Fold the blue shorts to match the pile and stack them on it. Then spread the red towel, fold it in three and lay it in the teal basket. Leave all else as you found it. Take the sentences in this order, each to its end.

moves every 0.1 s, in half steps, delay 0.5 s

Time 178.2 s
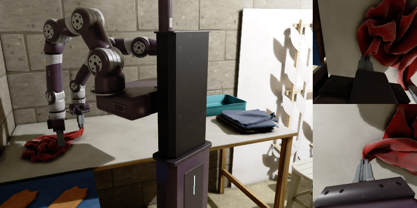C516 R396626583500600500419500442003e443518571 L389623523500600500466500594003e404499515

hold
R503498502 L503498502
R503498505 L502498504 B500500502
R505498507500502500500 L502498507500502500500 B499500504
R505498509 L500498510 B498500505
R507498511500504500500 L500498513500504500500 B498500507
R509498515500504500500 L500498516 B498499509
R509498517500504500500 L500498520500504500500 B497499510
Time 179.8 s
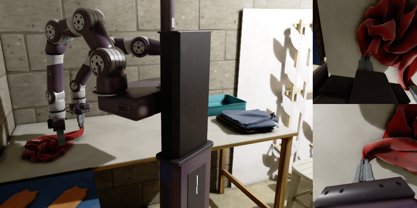C516 R396625583500600499418500442003e443517572 L389624524501600500467501594003e407500513

R516496538501510498500 L498498542500510500500 B494499522
R516498541500510500500 L498498542502510501500 B494499523
R516500541500510500500 L497500543502510501500 B494499523
R518498542500510500500 L497498546500510500500 B494499524
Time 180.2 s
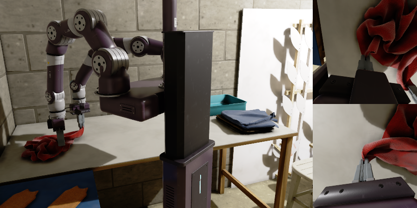C516 R396626583500600500419500442003e442516572 L389623524501600500467500594003e409501511

R519498543500510500500 L497498546500510500500 B493498525
R519498543500510500500 L497498546502510501500 B493498525
R519498543502510501500 L500498546500510500500 B493499525
R518498545502510501500 L497498549500510500500 B493499526
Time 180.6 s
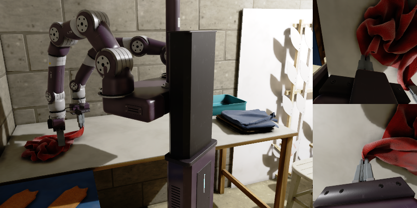C516 R396625583500600500418500442003e442516572 L389623524501600500467500594003e412502509

R518498545501510498500 L497500546500510500500 B493499526
R519498543501510498500 L496498548502510501500 B494499525
R518498545500510500500 L497498546502510501500 B494499525
R517498544500510500500 L497498546501510498500 B493498525
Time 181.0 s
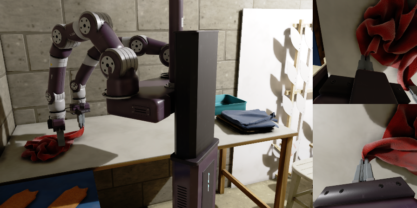C516 R397625583500600499418500442003e441515572 L389624524500600500467500595003e416504507

R518498542500510500500 L498500544501510498500 B493498525
R519498540500510500500 L498498544500510500500 B494499524
R518498539500510500500 L498498542502508501500 B494499523
R514498537500508500500 L496498540502508501500 B494499522
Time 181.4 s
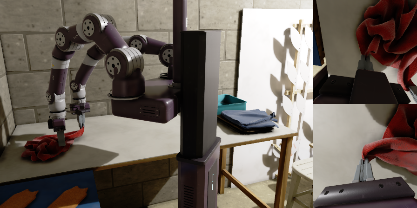C516 R397625584500600500418500442003e440515572 L389623524500600500467500594003e419507505

R514498537502508501500 L498498539500508500500 B494499521
R516498535502508501500 L499498537500508500500 B495499520
R515498532501508498500 L498500534500508500500 B495499519
R514498531501508498500 L497498533502508501500 B495499518
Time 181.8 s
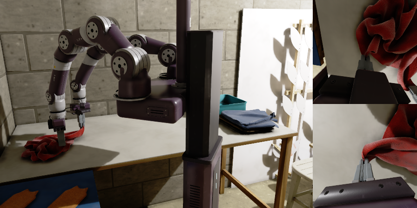C516 R397625584500600499418500442003e440514572 L389623525501600500467501595003e423510503

R512498530500508500500 L498498529500508500500 B495499517
R511498524500506500500 L497498526502506501500 B496499516
R511498521500506500500 L499500524500506500500 B496500514
R510498520 L500498523 B497500512
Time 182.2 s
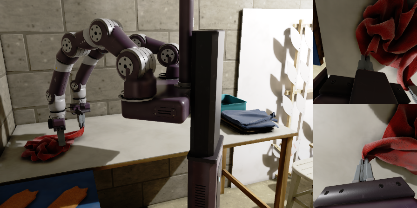C516 R397625584500600500418500442003e439514572 L389623525501600500467500594003e426512501

R509498517500504500500 L501498518500504500500 B497500511
R508498516500504500500 L500498516 B498499510
R506498512500504500500 L500498513500504500500 B498499508
R505496509 L500498510 B498500506
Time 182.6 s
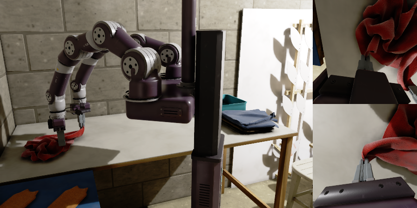C516 R397626584500600500418500442003e439513572 L389624525501600500467500594003e428515500

R503498505 L501498506 B499500504
R504498501 L502498501
R503498500
R502498501500502500500
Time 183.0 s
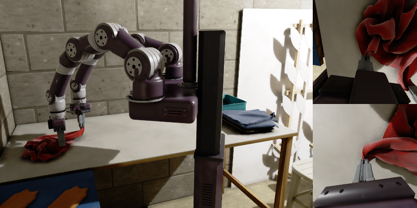C516 R397626584500600500418500442003e439513572 L389623524501600500467500594003e430516499

hold
hold
hold
hold
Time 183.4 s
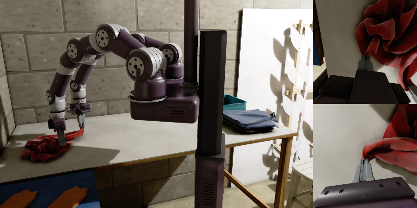C516 R397625584500600500419500442003e439513572 L389623525501600500467500594003e430516499

R500496500 L501496498500502500500
R499492502499500502500 L502492497499504502500
R496488502498502503500 L505488494499506502500
R492484504498502506500 L506484492497510500500
R488478506497502508500 L507478491496514502500
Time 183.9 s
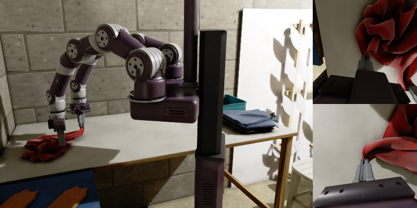C516 R397625584500600500418500443003e439513572 L389623525501600500467500594003e430516499

R484472508495502509500 L506470489495518503500
R480466510494504511500 L508466486493524502500
R479462511494504511500 L511462483490526503500
R476456514495506513500 L512456481492530504500
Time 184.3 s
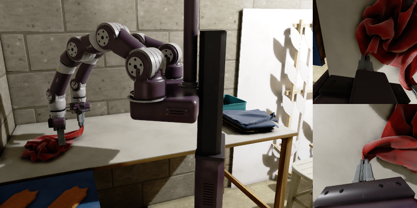C516 R396624585498600498418497443003e439512573 L389622524500600499471501596003e430514499

R473452515493506515500 L512452481492532504500
R473452515492506517500 L514452483490532503500
R473450512492504517500 L512450484489534504500
R473450512492504517500 L510450485489534504500
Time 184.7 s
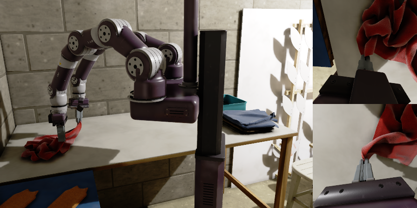C516 R391618587491599495417490446003e441508575 L391615521497600494486505599003e433508499

R476448511490506515500 L510450485489532504500
R477448510490506515500 L508450486490532503500
R477446507492506517500 L507448488492534504500
R479444507493506515500 L506448489491534505500
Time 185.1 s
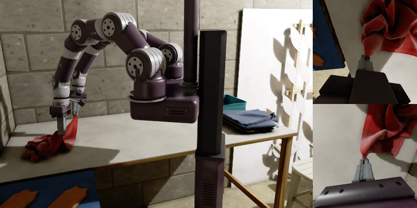C516 R385608590480597490416478450003e443502578 L393605518492599489510511599003e437498497

R481444505493504515500 L507448491491532505500
R482446504492504517500 L507448491489532504500
R482444504490506515500 L506448492489534504500
R485444503490506515500 L506448492492534504500
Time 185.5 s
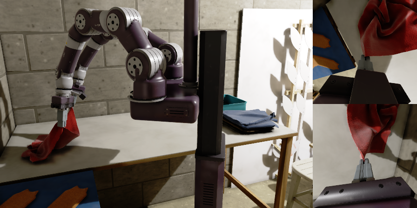C516 R380597593469594486418466455003e446497580 L394595515486598485533519593003e442489496

R483442502492504517500 L505448491492532504500
R484444500492504517500 L505448491491532505500
R484444500493506515500 L506448492489532504500
R484442500493506515500 L505448494489532504500
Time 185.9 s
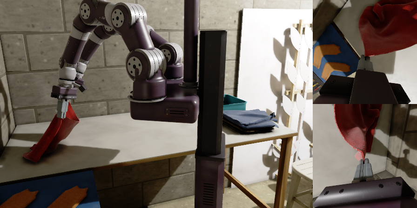C516 R376586594458589482420455460003e450492581 L395584514478596483553526581003e448481494

R487444500490506515500 L505450494492532504500
R487448500492504514500 L505452494492532504500
R487450500493504515500 L505456494492528504500
R490456500495504513500 L502462494492524504500
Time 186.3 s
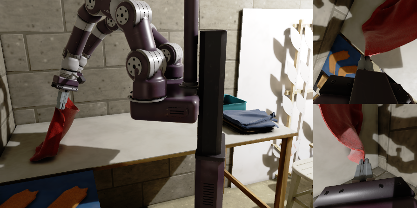C516 R372575595448583479424444466003e453486582 L396574513471594482569533564003e454474490

R493464499494504511500 L502466494495520503500
R493470499497502508500 L504472495496516502500
R494476498498502506500 L502478497496514502500
R497482498496502505500 L502486497
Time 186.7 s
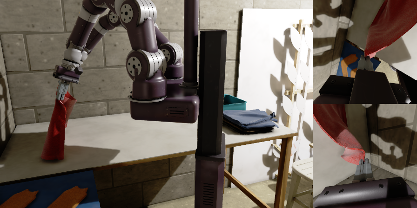C516 R369564595439576477429435472003e456482582 L397564512465592484580539545003e459468487

R498488499 L502490497499506502500
hold
hold
hold
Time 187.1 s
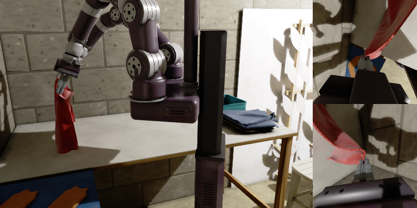C516 R367558596434572476433430475003e457480582 L397558511461591485585542533003e463465484

hold
hold
R504496495 L502500497
hold
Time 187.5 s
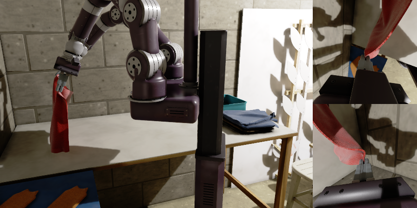C516 R366557596434571476433429476003e458480582 L397557511460591485585542531003e463464484

hold
hold
hold
hold
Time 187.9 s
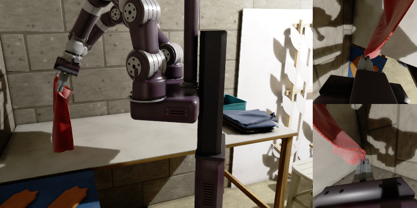C516 R366557596434571476433429476003e458480582 L397557511460591485585542531003e463464484

hold
hold
hold
hold
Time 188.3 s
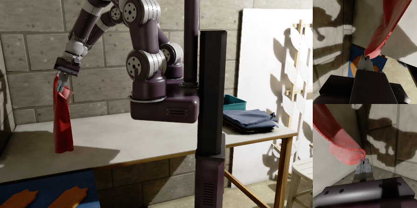C516 R366557595434571476433429476003e458480581 L397557511460591485585542531003e463464484

hold
hold
hold
hold
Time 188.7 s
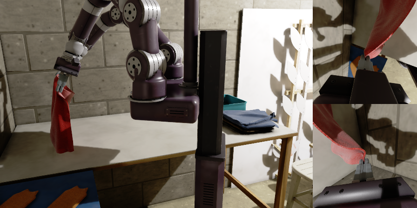C516 R366557595434571476433429476003e458480581 L397557511460591485585542531003e463464484

hold
hold
hold
hold
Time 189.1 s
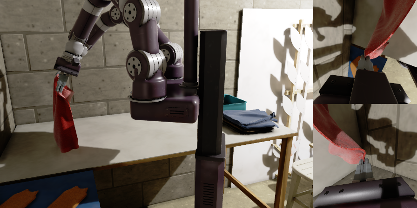C516 R366557595434571476433429476003e458480581 L397557511460591485585542531003e463464484

hold
hold
hold
hold
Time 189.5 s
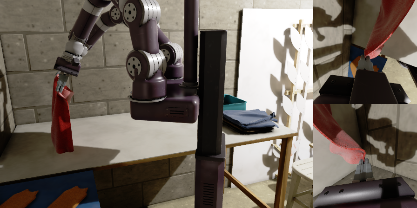C516 R366557595434571476433429476003e458480581 L397557511460591485585542531003e463464484

hold
hold
hold
hold
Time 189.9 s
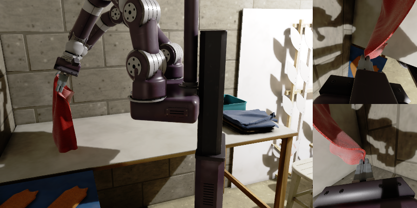C516 R366557595434571476433429476003e458480581 L397557511460591485585542531003e463464484

hold
hold
hold
hold
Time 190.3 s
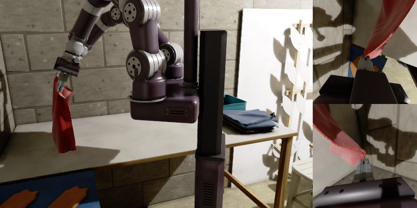C516 R366557595434571476433429476003e458480581 L397557511460591485585542531003e463464484

hold
hold
hold
hold
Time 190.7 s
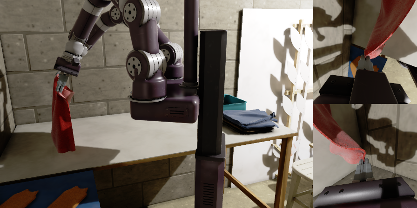C516 R366557595434571476433429476003e458480581 L397557511460591485585542531003e463464484

hold
hold
hold
hold
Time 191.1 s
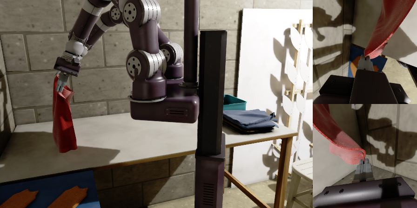C516 R366557595434571476433429476003e458480581 L397557511460591485585542531003e463464484

hold
hold
hold
hold
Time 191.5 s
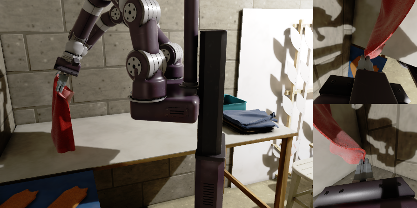C516 R366557595434571476433429476003e458480581 L397557511460591485585542531003e463464484

hold
R500498500 L502496494
R498496506502500501500 L505496491
R497496513 L507496485
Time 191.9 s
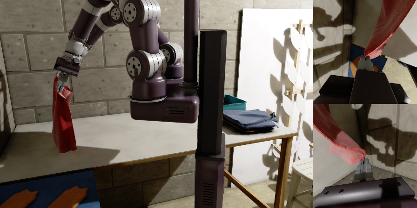C516 R366557595434571476433429476003e458480581 L397557511460591485585542531003e463464484

R496494518 L508496481
R494494521 L509494479
R494494521 L509494479
R494494521 L509494479
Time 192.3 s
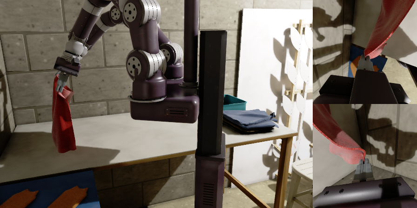C516 R366557596434571476433429476003e458480582 L397557510460591486585542531003e464464483

R494496518 L510496480
R496496515 L507494485
R497496510 L504496488
hold
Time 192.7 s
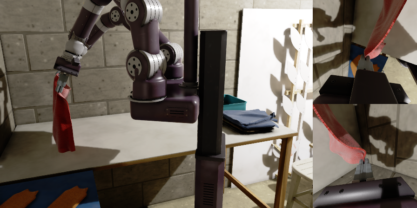C516 R365556600434571476434429476003e457482584 L399556506460591486585542531003e465462481

L502498497
hold
hold
hold
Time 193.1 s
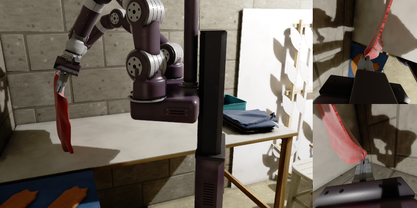C516 R363556604434571476434429476003e456485586 L400556503460591486585542531003e467461479

hold
hold
hold
hold
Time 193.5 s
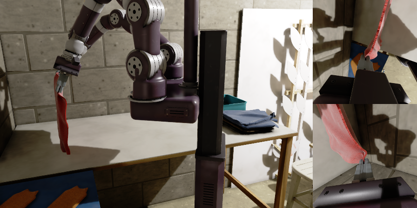C516 R363556604434571476434429476003e456485586 L400556503460591485585542531003e467461479

hold
hold
hold
hold
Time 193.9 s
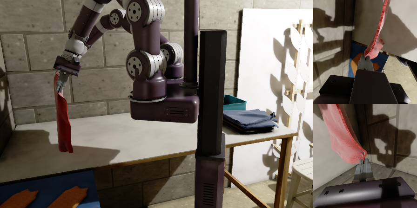C516 R363556604434571476434429476003e456485586 L400556503460591485585542531003e467461479

hold
hold
hold
hold
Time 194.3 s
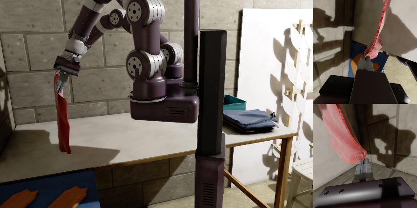C516 R363556604434571476434429476003e456485586 L400556503460591485585542531003e467461479

hold
hold
hold
hold
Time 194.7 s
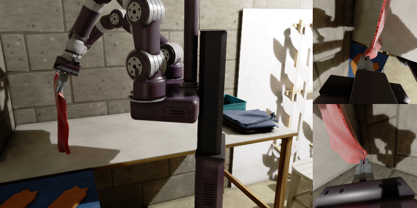C516 R363556604434571476434429476003e456485586 L400556503460591485585542531003e467461479

hold
hold
hold
hold
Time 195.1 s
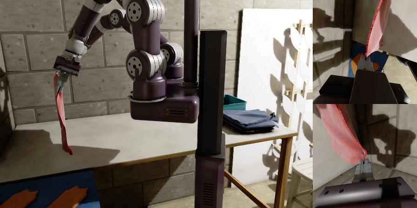C516 R363556604434571476434429476003e456485586 L400556503460591485585542531003e467461479

hold
hold
hold
hold
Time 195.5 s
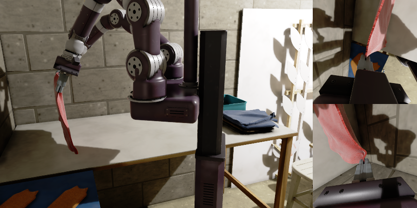C516 R363556604434571476434429476003e456485586 L400556503460591485585542531003e467461479

hold
hold
hold
hold
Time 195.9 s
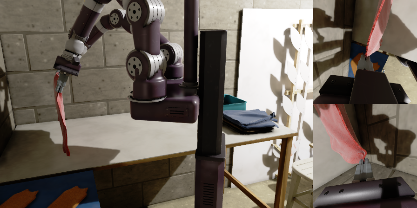C516 R363556604434571476434429476003e456485586 L400556503460591485585542531003e467461479

hold
hold
hold
Re499504502 Le492492504
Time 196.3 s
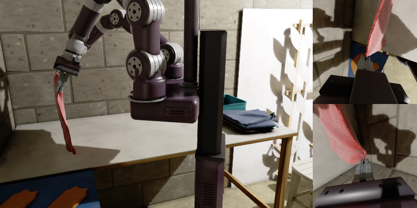C516 R363556604434571476434429476003e456485586 L400556503460591485585542531003e467461479

hold
R504500498 L505502497
R507504501 L508506499501500498500
R512508501500500500500 L513510500
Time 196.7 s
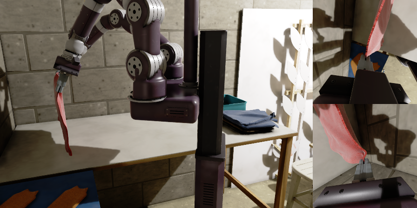C516 R363556604434571476434429476003e456485586 L400556503460591485585542531003e467461479

R516514505501500498500 L517514501
R519520508502500497500 L522520504500500497500
R524524509502500497500 L526526505501500496500
R530530511501500496500 L532532508502500494500
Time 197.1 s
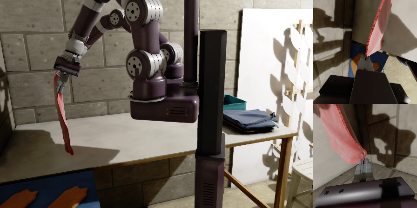C516 R364556604433571476434429476003e456485586 L400556503461591486585542531003e466460479

R536536513501500496500 L538536507
R539540515502500494500 L542540508502502494500
R543544516502500494500 L545542510502502494500
R544546515503500492500 L546546513504500495500
